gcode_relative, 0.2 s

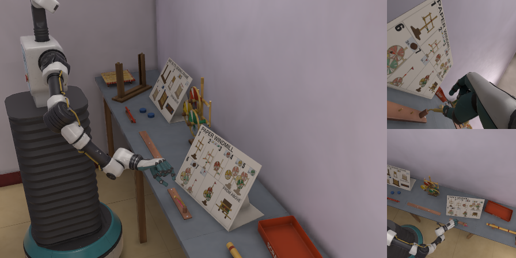R 326 -722 905, 33 -71 -62, 68 -27 68, 14, tips 15 26 124, 15 68 125, 6 44 74, -10 40 66, -21 40 59. Base. Camera -218 -2076 1917, 38 80 -47, 90 -43 1

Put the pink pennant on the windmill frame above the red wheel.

G91 G1 X-17.7 Y-39.9 Z5.0 A-6.4 B4.3 C2.9 S14.2
